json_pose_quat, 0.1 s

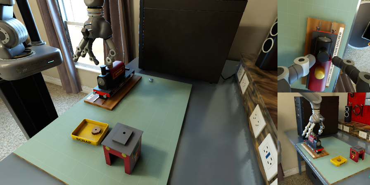R 473 160 212, 0 0 -100, -96 -27 0, 34, tips 0 -30 176, 30 115 165, 0 27 178, -30 116 164. Base. Camera 938 -273 456, -44 71 -55, 84 54 2
{"arm": {"position": [0.473, 0.160, 0.212], "rotation": [0.001, -0.798, 0.603, 0.000], "gripper": 0.034, "thumb": [0.000, -0.030, 0.176], "index": [0.030, 0.115, 0.165], "middle": [0.000, 0.027, 0.178], "ring": [-0.030, 0.116, 0.164]}, "base": [0.000, 0.000, 0.000]}

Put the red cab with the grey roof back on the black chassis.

{"arm": {"position": [0.474, 0.160, 0.227], "index": [0.030, 0.124, 0.157], "ring": [-0.030, 0.124, 0.158]}}
